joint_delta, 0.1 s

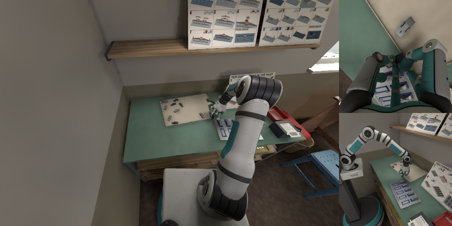R joints 21 43 89 12 56 48, 606 -164 68, -5 20 -98, 24 -95 -20, 12, tips 0 -15 146, 25 -8 108, 8 11 146, -8 11 146, -25 -9 108. Torso joints 652. Base. Camera 20 187 794, 64 1 -77, 1 -100 0

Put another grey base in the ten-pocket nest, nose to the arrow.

R545452584504466495488t500508496i500500500m497494496r502494497l500500501 B500500500
